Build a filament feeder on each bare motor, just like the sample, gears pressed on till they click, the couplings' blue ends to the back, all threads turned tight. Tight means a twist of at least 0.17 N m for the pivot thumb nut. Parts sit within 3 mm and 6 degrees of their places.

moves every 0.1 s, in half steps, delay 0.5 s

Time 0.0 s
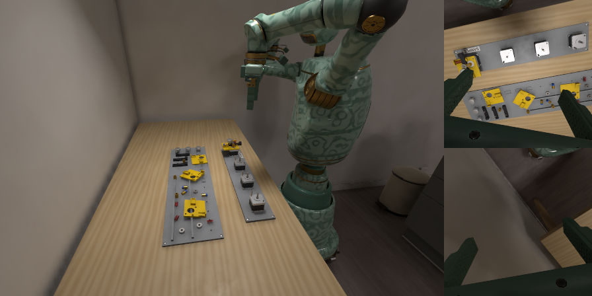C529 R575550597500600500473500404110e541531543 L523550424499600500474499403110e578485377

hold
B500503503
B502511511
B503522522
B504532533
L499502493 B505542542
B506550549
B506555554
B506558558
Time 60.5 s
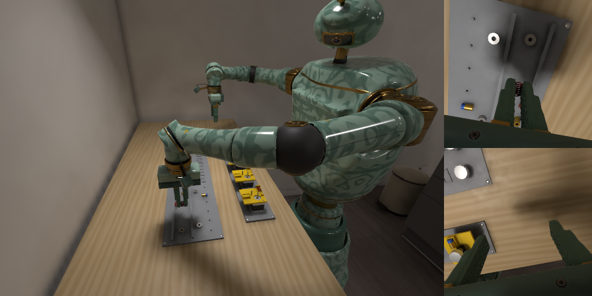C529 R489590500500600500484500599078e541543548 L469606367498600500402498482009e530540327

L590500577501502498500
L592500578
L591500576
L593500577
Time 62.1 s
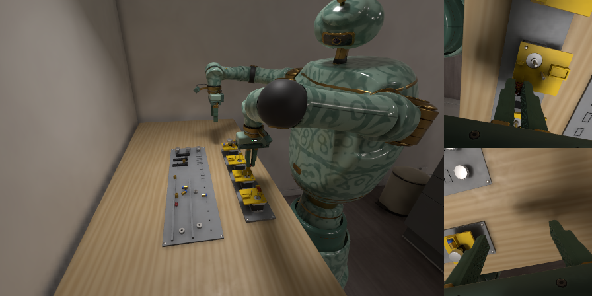C529 R489590500500600500484500599078e541543548 L524606412499600500401499484009e525528344

L502516501
L502512501
L499508502
L499506502
hold
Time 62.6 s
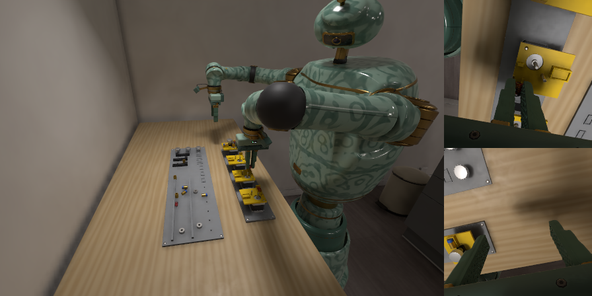C529 R489590500500600500484500599078e541543548 L524608412499600500401499484009e525530344

hold
hold
L501500498498498499510
L500500500498498499507
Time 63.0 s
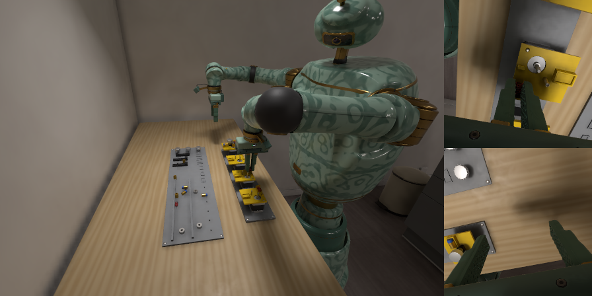C529 R489590500500600500484500599078e541543548 L523611413499600500401499484009e524531345

hold
hold
hold
hold
hold
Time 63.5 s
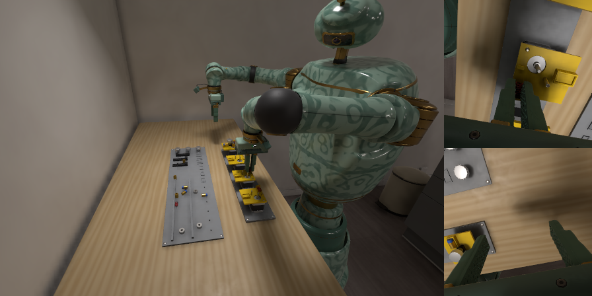C529 R489590500500600500484500599078e541543548 L523611413500600499401499483019e524531345

L502482501
L500468500
L493468496500494500500
L482478491500488500513
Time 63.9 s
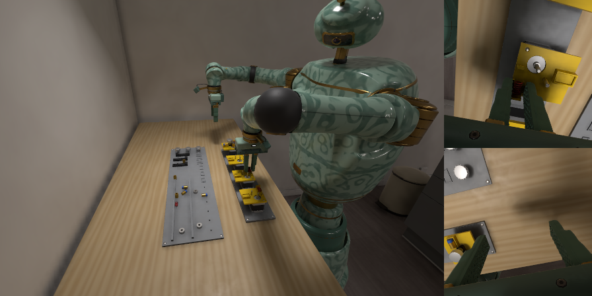C529 R489590500500600500484500599078e541543548 L523611413500600499401499483016e524531345

L459488476500472500500
L432494462500454500500
L409500449500438500500
L394500444499428502500
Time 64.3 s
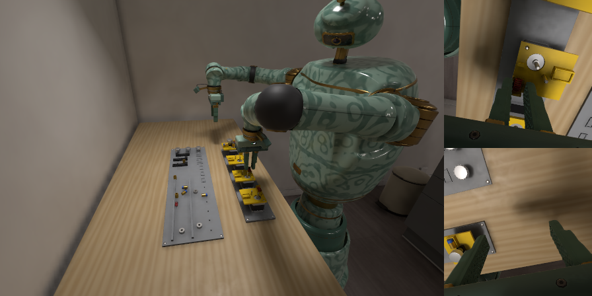C529 R489590500500600500484500599078e541543548 L523607413499600499402499483016e525528345

L387500440499424502500
L385498439499424502500
L384498436499424502500
L385500439499424502500
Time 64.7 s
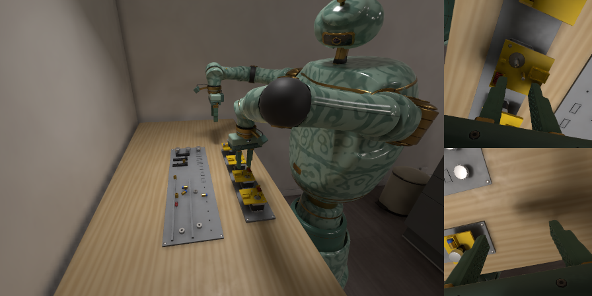C529 R489590500500600500484500599078e541543548 L513605407500600500409500459029e527526340

L389504441499424502500
L396510445499428502500
L412530453499440502500
L435548465499456502500
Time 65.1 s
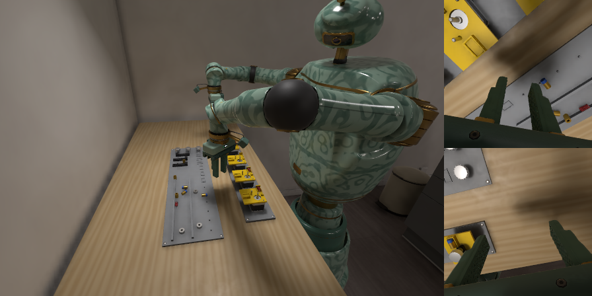C529 R489590500500600500484500599078e541543548 L489605395500600499443499418029e527527338

L463550480499476502500
L484538492498490504500
L496520500
hold
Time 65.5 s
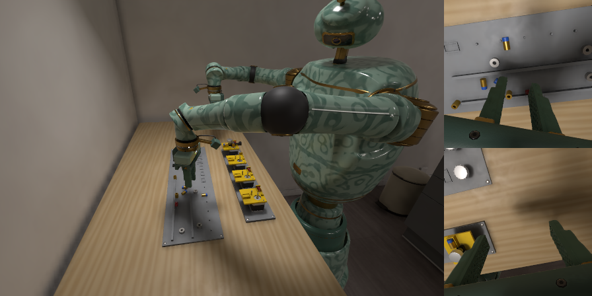C529 R489590500500600500484500599078e541543548 L467606382500600499493499400029e524534345

hold
hold
L509502500500498500500
L517506502
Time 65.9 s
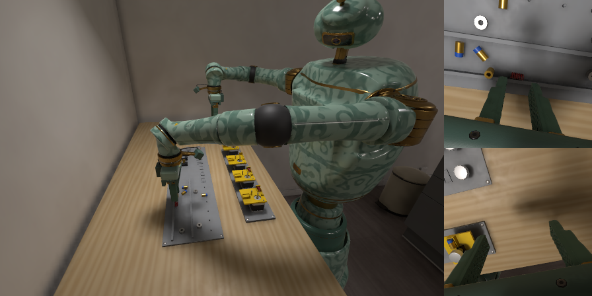C529 R489590500500600500484500599078e541543548 L460615378500600499509499400029e523541349

L515508501
L509512500
L504518500
L502522501
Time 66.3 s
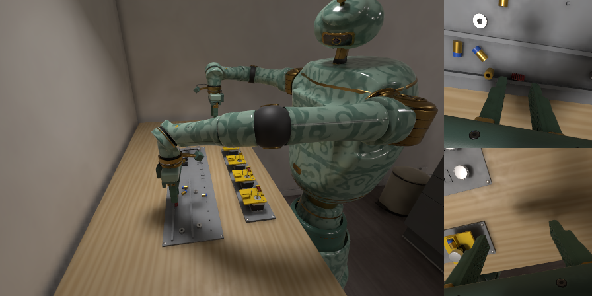C529 R489590500500600500484500599078e541543548 L459615379499600499509499400029e523541349

L502522501502500501500e499508506
L502520501
L502512501
L500508500
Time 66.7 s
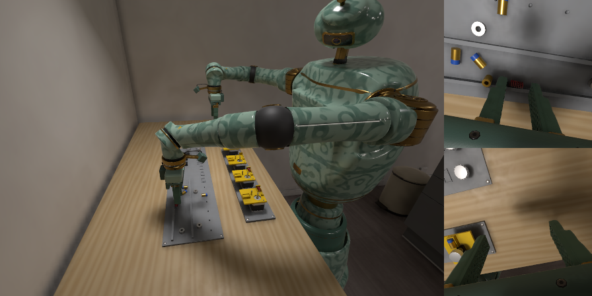C529 R489590500500600500484500599078e541543548 L462618379499600499510499400029e523542347

hold
hold
hold
L503498499500498500480
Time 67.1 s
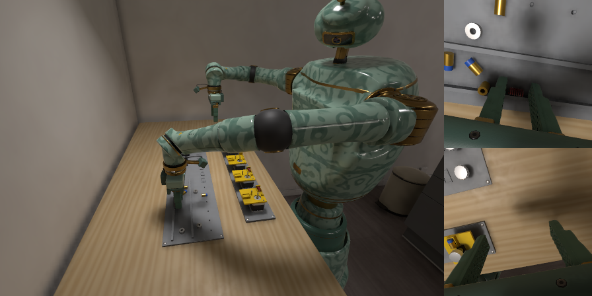C529 R489590500500600500484500599078e541543548 L462622379499600500510500400029e523543348

hold
L500500500500500500500
L500500500
hold
hold
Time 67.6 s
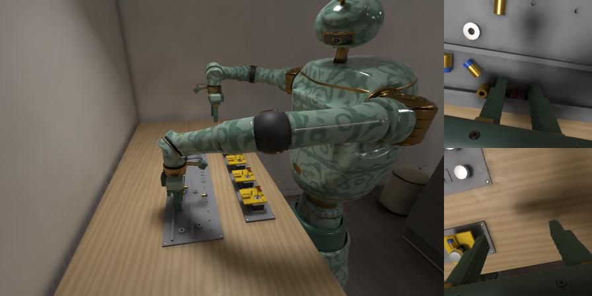C529 R489590500500600500484500599078e541543548 L462623379499600499510500400029e523544348

L500482500
L500468500
L501466498
L504478500
L506486501500498500500
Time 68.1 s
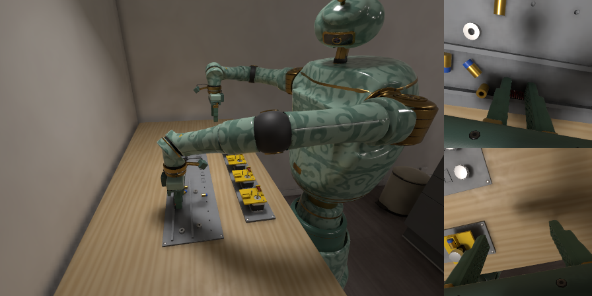C529 R489590500500600500484500599078e541543548 L462623379499600499510500401019e523544348

L512494502500496500500
L522498505500492500500
L528500506501490498500
L522502505
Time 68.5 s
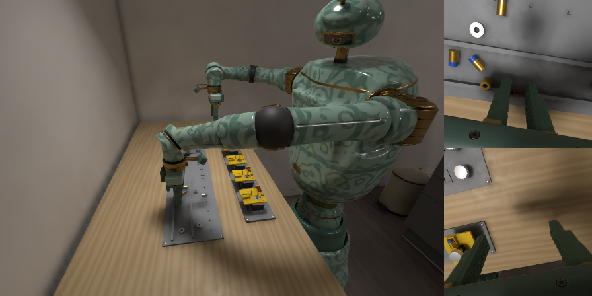C529 R489590500500600500484500599078e541543548 L462617379499600499510500401019e524540347

L511508501
L502516501
L500524500
L500522500
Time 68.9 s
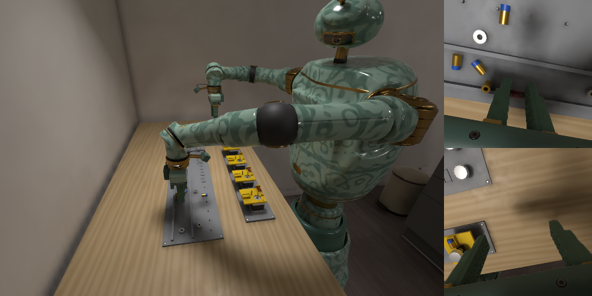C529 R489590500500600500484500599078e541543548 L466617380499600500515500401019e524537344

L501516498499498502500
L500510500
L502506501
hold
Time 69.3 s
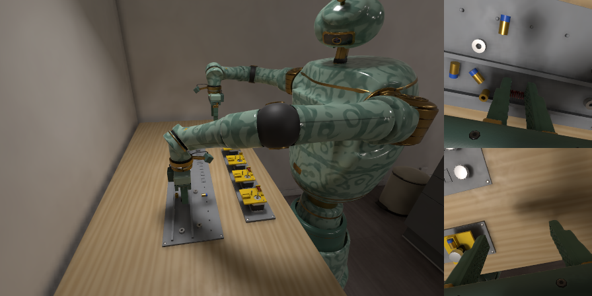C529 R489590500500600500484500599078e541543548 L467620380500600500516500401019e524539344

hold
hold
L500500500500500500510
L500500500500500500508
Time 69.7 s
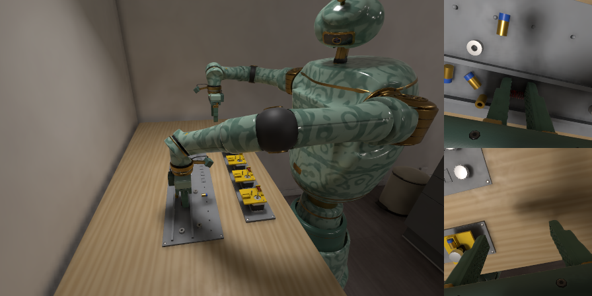C529 R489590500500600500484500599078e541543548 L467623380499600499517500401019e524541344

hold
hold
hold
hold
L500482500
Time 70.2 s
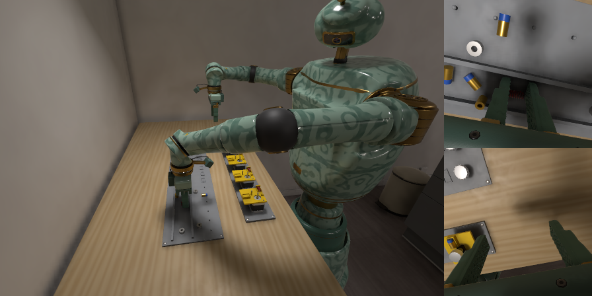C529 R489590500500600500484500599078e541543548 L467623380499600499517500401029e524541344

L500464500500502500500
L500456500500510500500
L502462501500522500491e503476495
L498476499500550500500e502488496
L496490498500580500500
